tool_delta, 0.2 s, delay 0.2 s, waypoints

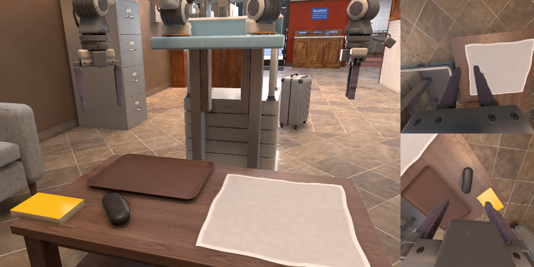R -262 160 757, 0 100 0, -87 0 -49, 80. L 461 173 894, 0 100 0, -28 0 -96, 28. Camera 500, -1 31 95, 100 2 0

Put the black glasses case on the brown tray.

R500500525 L500500526501500499500
